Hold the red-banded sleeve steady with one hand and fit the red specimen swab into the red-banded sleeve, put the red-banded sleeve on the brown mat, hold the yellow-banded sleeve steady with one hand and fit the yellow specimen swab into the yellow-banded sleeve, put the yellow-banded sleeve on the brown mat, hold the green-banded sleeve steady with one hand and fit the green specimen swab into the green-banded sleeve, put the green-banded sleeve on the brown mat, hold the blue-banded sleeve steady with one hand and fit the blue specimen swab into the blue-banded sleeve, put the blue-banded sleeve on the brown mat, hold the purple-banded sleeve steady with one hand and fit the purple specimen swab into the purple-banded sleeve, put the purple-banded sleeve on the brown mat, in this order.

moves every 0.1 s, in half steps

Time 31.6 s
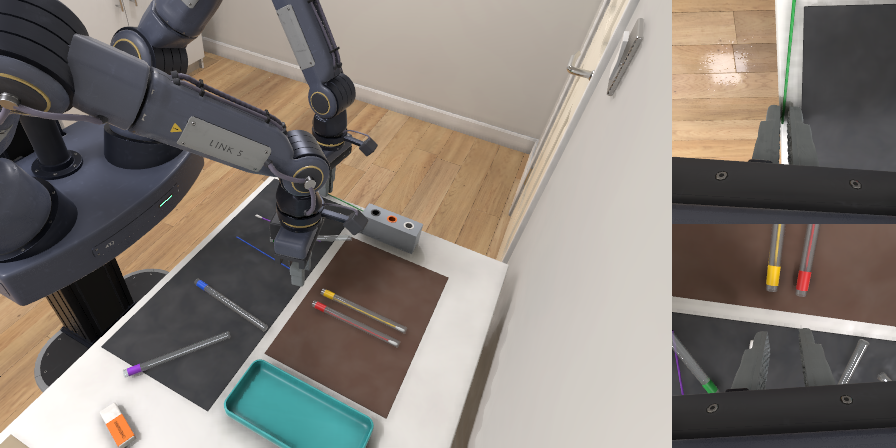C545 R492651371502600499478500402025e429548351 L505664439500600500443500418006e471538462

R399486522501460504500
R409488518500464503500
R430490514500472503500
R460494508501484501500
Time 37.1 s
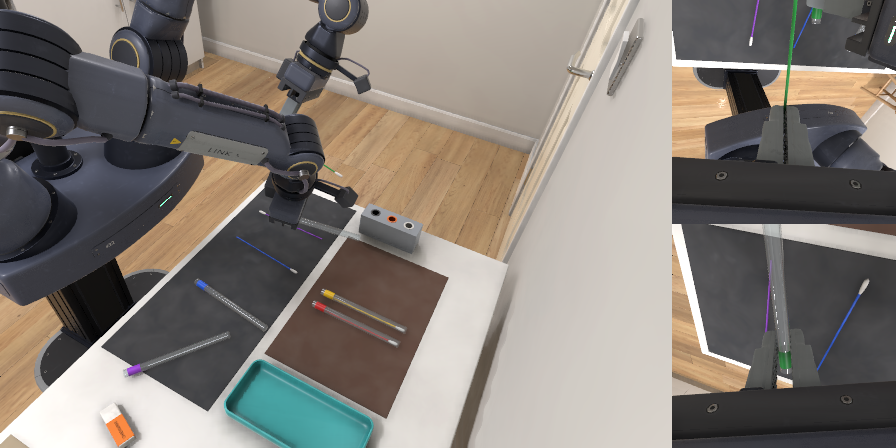C545 R490644398495591541469538413010e431553346 L479614421451583475477460411001e451527475

R525440474560546534500e492556408 L415410440482490551500
R525440474560544537500 L419430439483492546500
R520448478550534535500 L437474449489494535500
R516458482540524531500 L458512462494496522500
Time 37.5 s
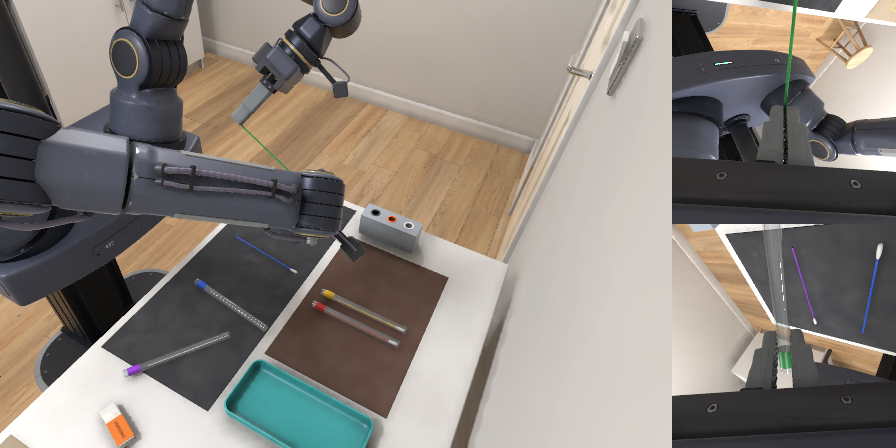C545 R495633393492566574436554445010e430564330 L465603410432564464495448415001e451527475

R507474490524514519500 L476520481497498511500
hold
hold
R497500500500500500500 L497500500
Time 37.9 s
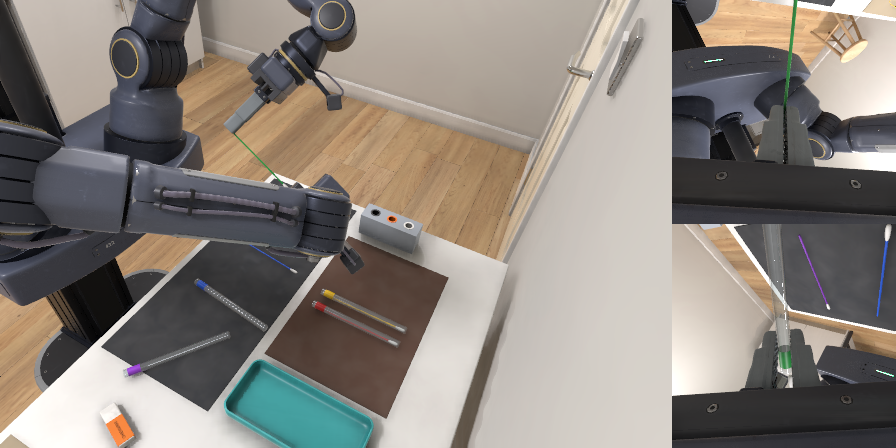C545 R496631392491561579431554451010e430567327 L463605408430561463497447415001e453528473

L499500499
L499500499499498499500
L501500499500498497500
L504504499500498497500
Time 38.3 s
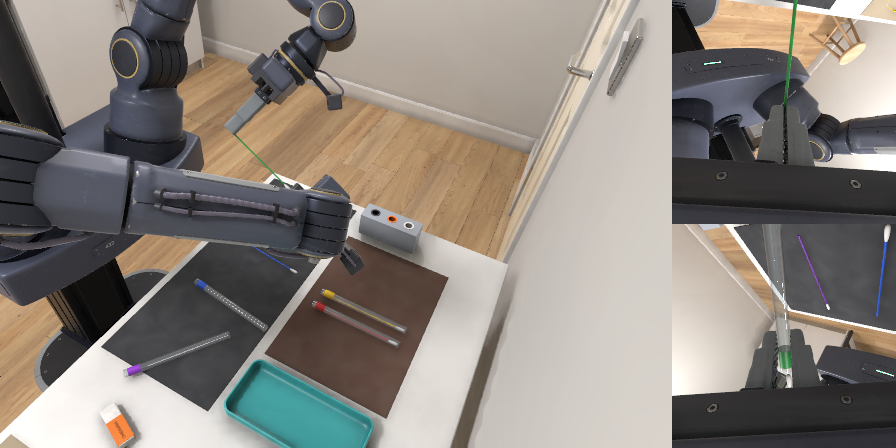C545 R496631392491560579431554451010e430567327 L464606408431562463497447416001e453528473

L509506495
L511510492
L514512492
L521518488
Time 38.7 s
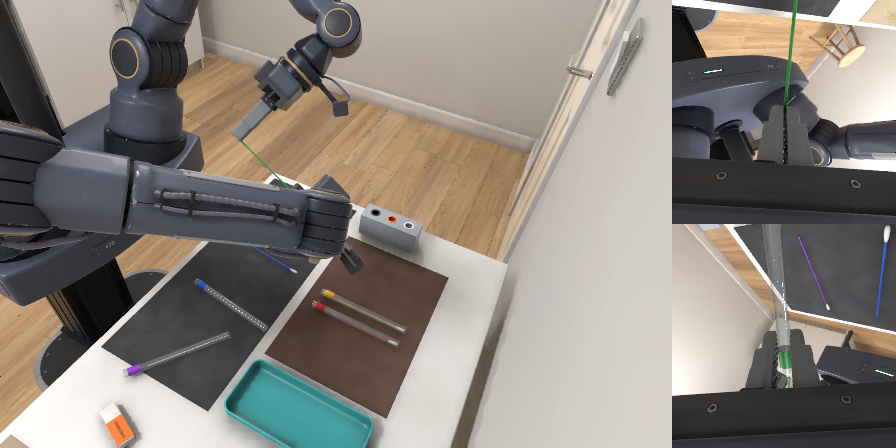C545 R496631392491561579431554451010e430567327 L467608406431562462498446416001e456529471

L529524484
L537530481
L543534478
L547538474
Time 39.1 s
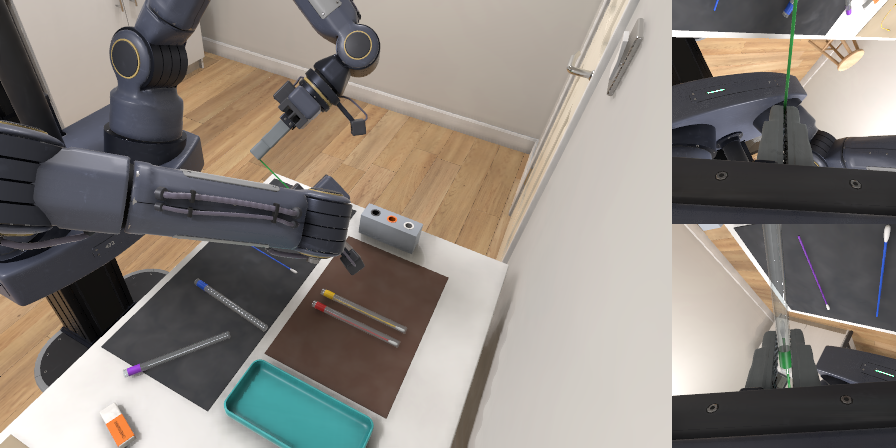C545 R496631392491561579431554451010e430567327 L475615402431562463498446416001e464533466

L547538474
L543536475
L539532480
L531524484
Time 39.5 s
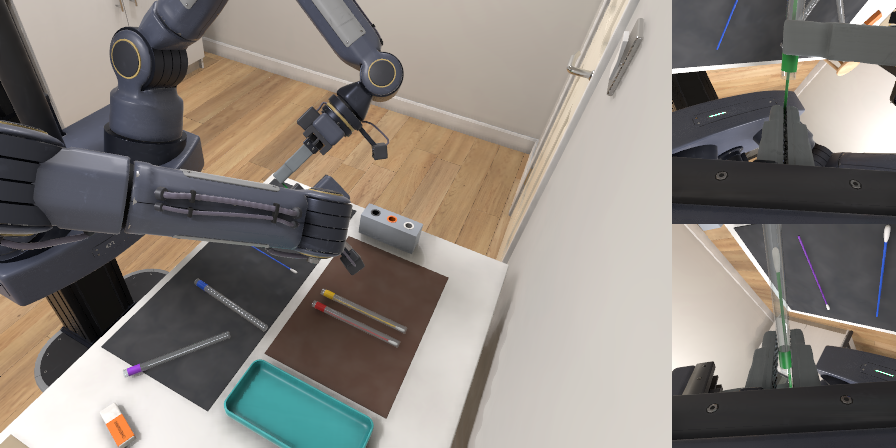C545 R496631392491561579431554451010e430567327 L484622397431562463498446416001e473540460

L521516488501500499515
L510508493
hold
hold
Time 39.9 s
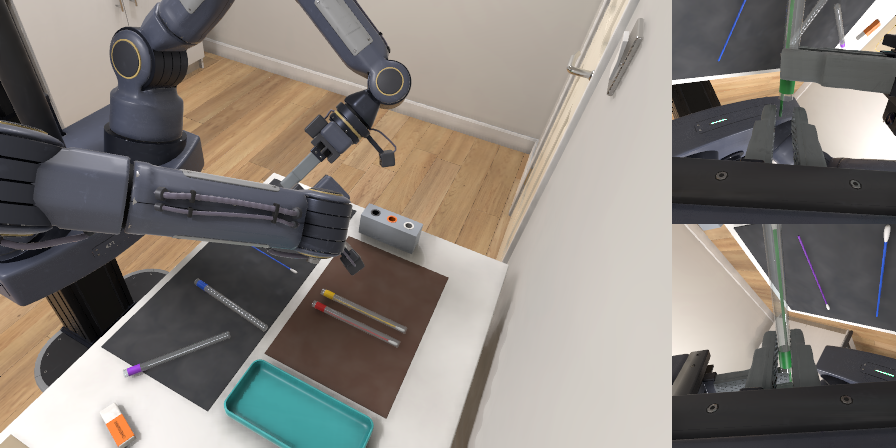C545 R496631392491561579431554451010e430567327 L486624396431563463497447415016e475543457

hold
hold
hold
hold
R514520486480496494500 L497490511500500494500
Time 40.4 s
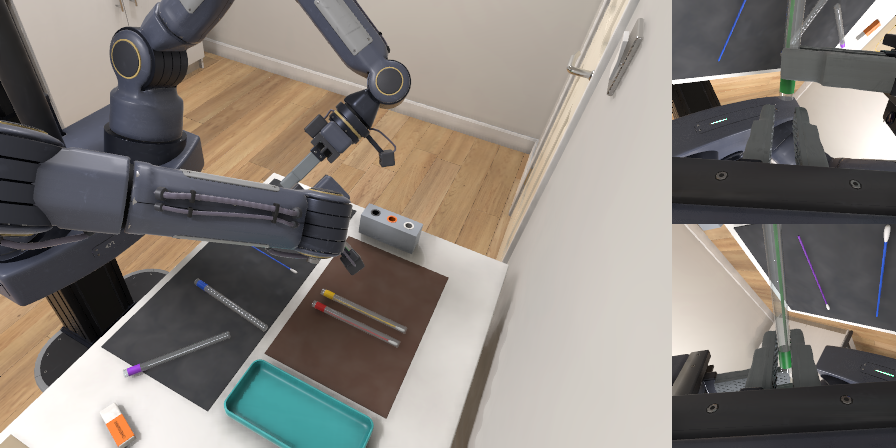C545 R496631392491561579431554451010e430567327 L486624396431563463497447415016e475543457

R530542471458492488500 L494488522502502484503
R540550464444490485500 L477516522508510468500
R540550461444490485500 L453552512512516452500
R542550457442488486500 L438578504517520440500
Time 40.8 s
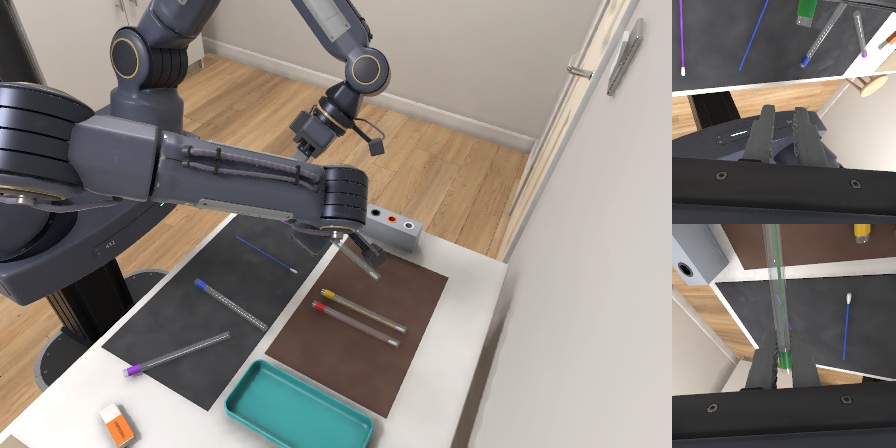C545 R503641385493584554439539431010e435564338 L482628399444577470481453414019e468536459

R541550458444488487500 L436584506521524433500
R541550458441486487500 L439586506524526433500
R535554461442486489500 L443576504524526438500
R526558469454488492500 L450564503522522448500
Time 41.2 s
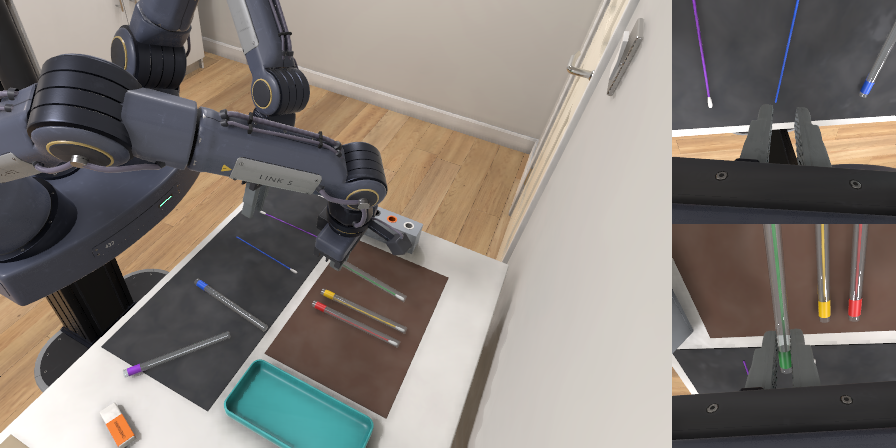C545 R511652377497599516449512415010e441565353 L469646401481598491451483415019e456529451

R517558481468492495500 L462548501518518461500
R509552489480496497500 L476528501510510476500
R503540497493498498514 L490510501504504490500
R499522499499500499510
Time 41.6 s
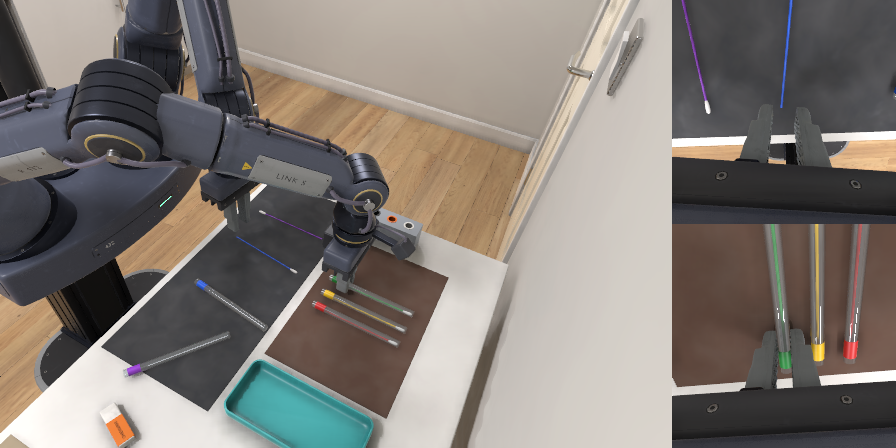C545 R514662374498600501452500412010e445570359 L464652401500600500442500419019e448528440

R497508500
hold
hold
hold
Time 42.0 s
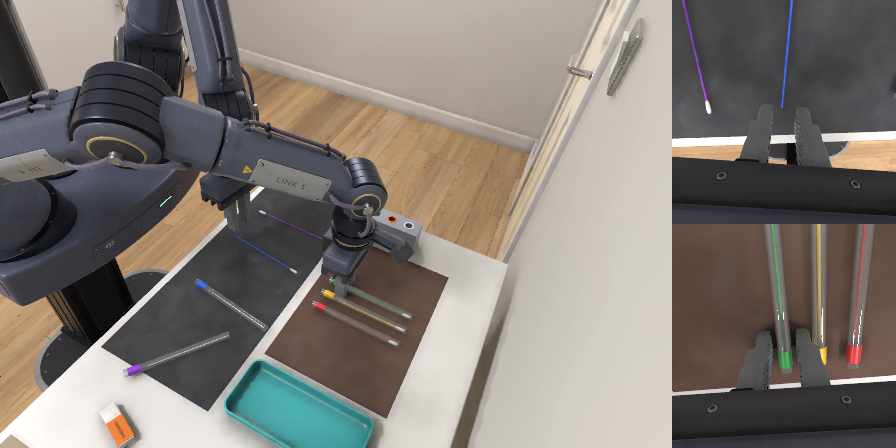C545 R514663374499600500452500412020e445570359 L464652401500600500442500419019e448528440

hold
hold
R493468496500500500505
R482438487
R453432462500502500500
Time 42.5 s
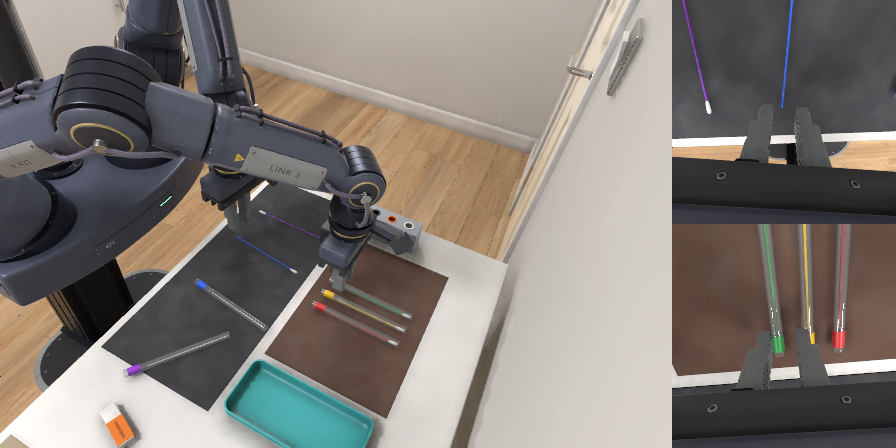C545 R512656372499600500452500412020e443566358 L464652401500600500442500419019e448528440

R419450436500504500500e439424439
R400466419500506500500
R396474417500506500500
R392476413500506500500
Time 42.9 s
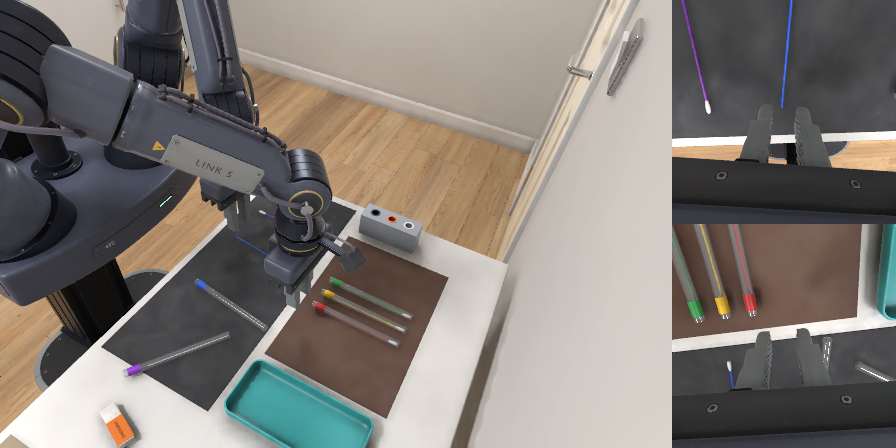C545 R491649356499600500449500414025e428550346 L464652401500600500442500419019e448528440

R394478416500506500500
R393480417500506500500
R390480425
R388490469499504501500
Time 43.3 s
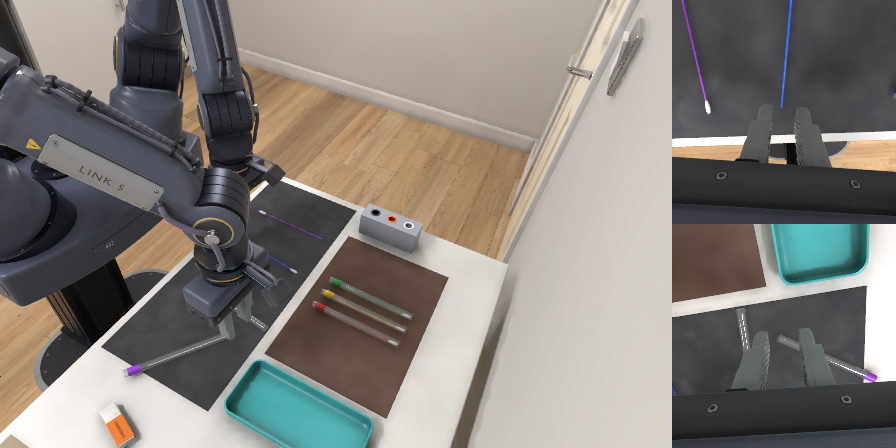C545 R469645340500600501446501416025e410539337 L464652401500600500442500419019e448528440

R387500514499506501500
R403510557500506500500
R426514576500504500500
R449514568
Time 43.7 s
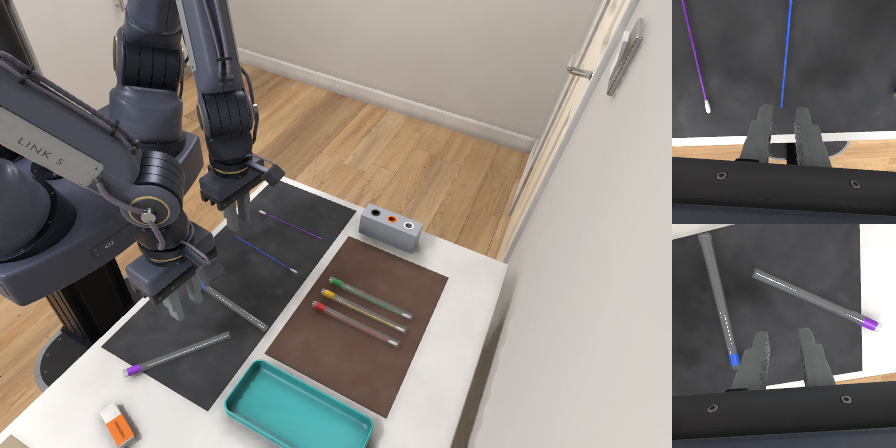C545 R451647352500600500443500418025e399531340 L464652401500600500442500419019e448528440

R463510552499502501500
R480504528
hold
hold
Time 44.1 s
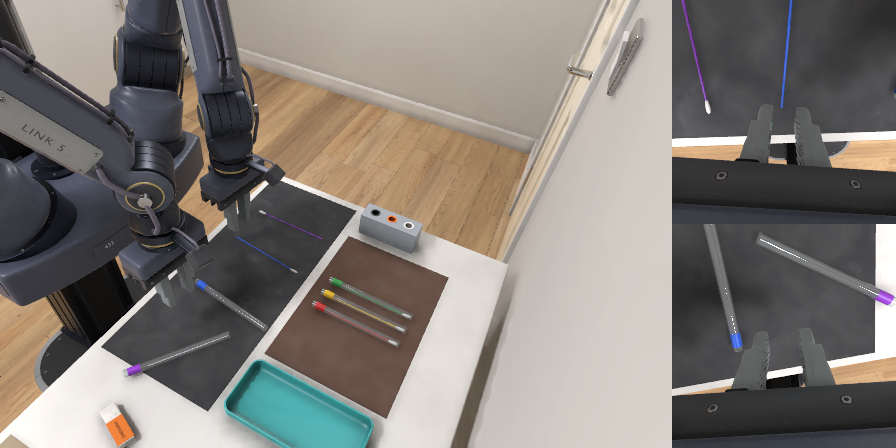C545 R448648356500600499442499419025e399530343 L464652401500600500442500419019e448528440

hold
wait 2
R500498503
hold
R500500503
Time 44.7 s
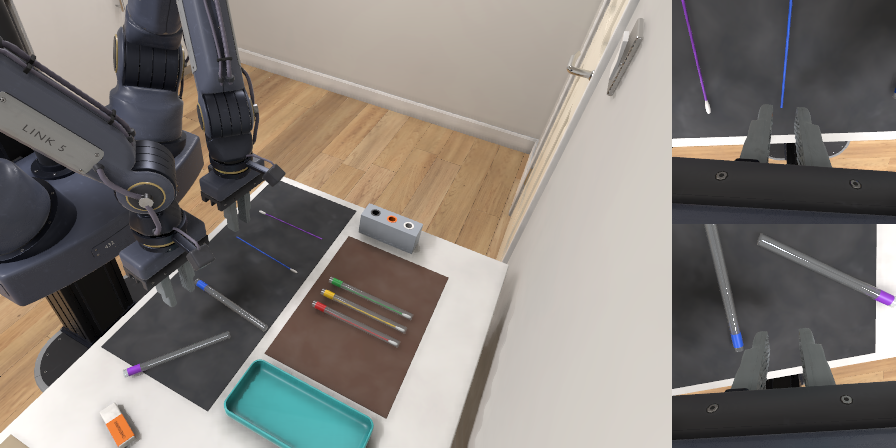C545 R448648356500600500442500418025e399530343 L464652401500600500442500419019e448528440

hold
hold
R499498501 L499516501
L499534501
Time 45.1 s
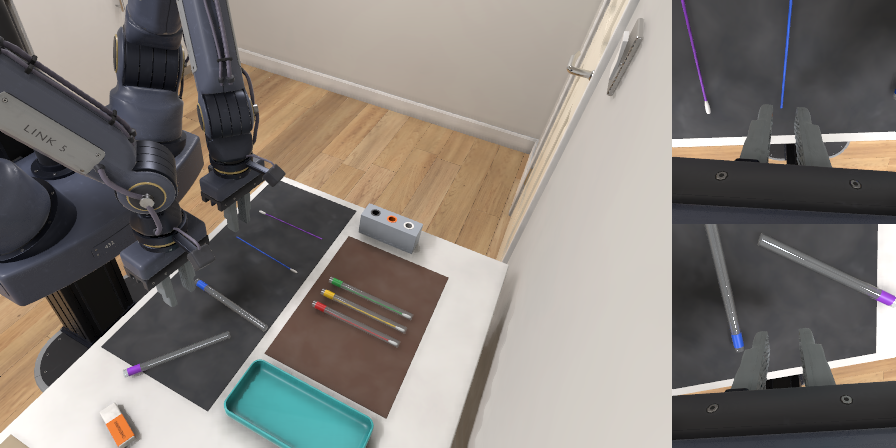C545 R448648357500600500442500418025e399530343 L464653401500600500442500419019e448528439

L499544501
L499542501
L499534501
L499524501
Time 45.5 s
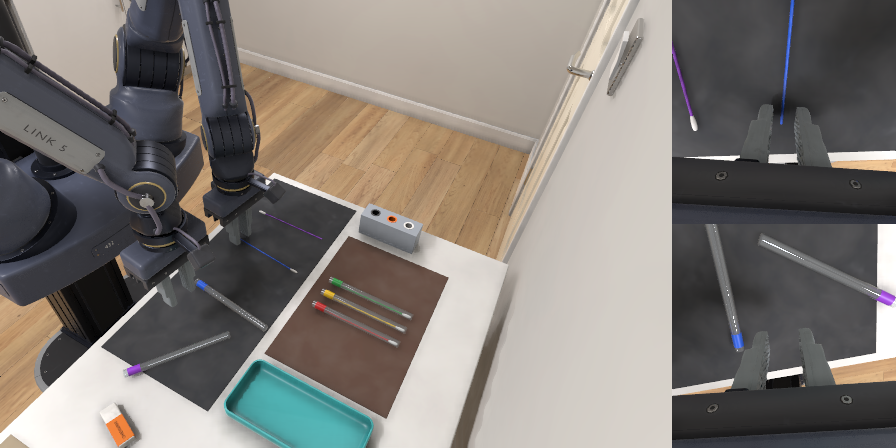C545 R448648357500600500442500418025e399530343 L464662401500600500442500419019e452532432

hold
hold
L499500501500500500481
hold
hold
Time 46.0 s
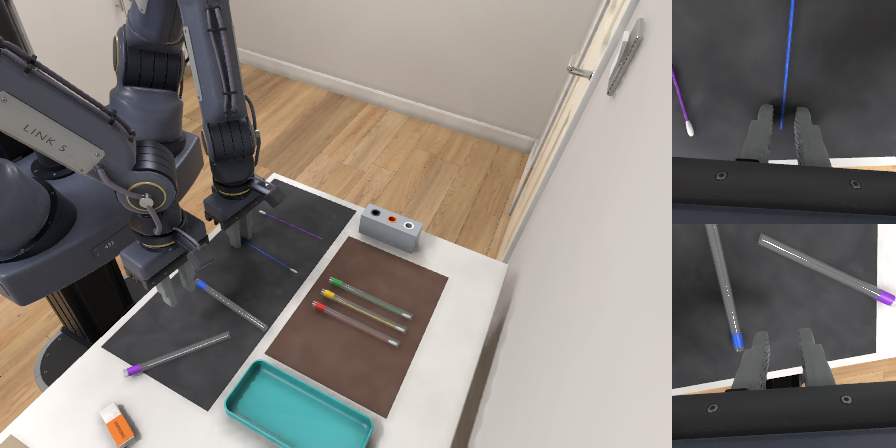C545 R448648357500600500442500418025e399530343 L464663401500600500442500419019e452533431

hold
hold
hold
hold
hold
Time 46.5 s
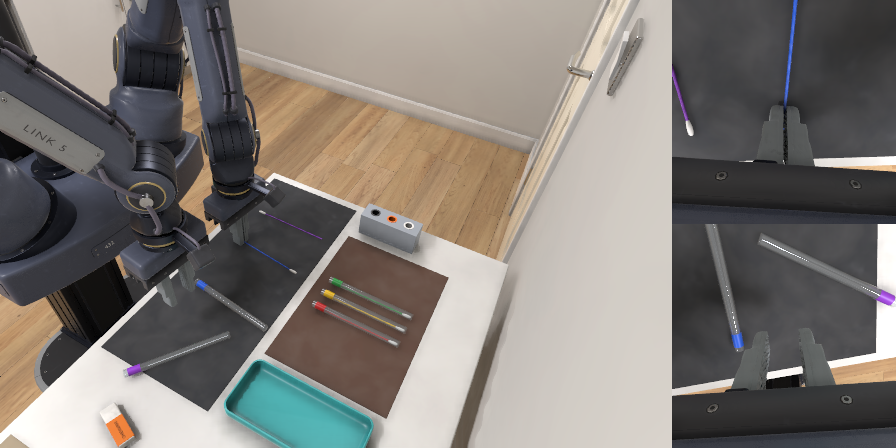C545 R448648357500600500442500418025e399530343 L464663401500600500442500419001e452533431

L500478500
R500500506 L503454506500498500500
R511506526 L516430523500492500500
R523512550e538512514 L534422545500486500500
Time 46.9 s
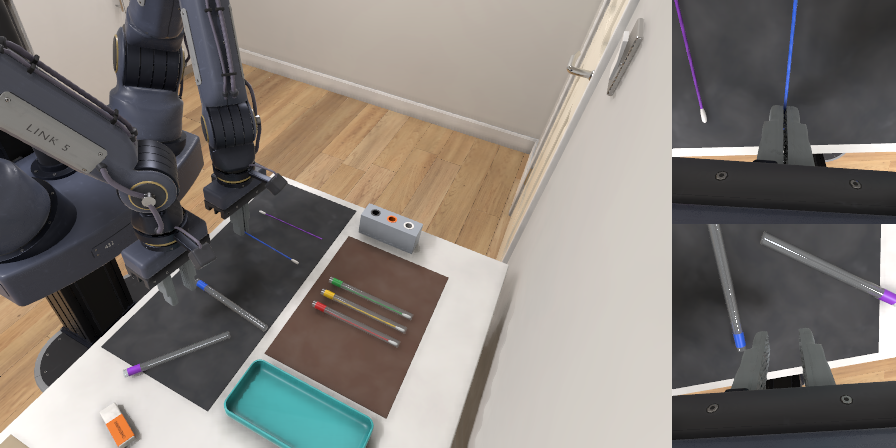C545 R449649358500600500442500419025e401530344 L466655402500600500444500417001e450529438

R532516566 L547430558500482500500
R531516564501500499500 L545450556500484500500
R519510540 L528476535
L511490514
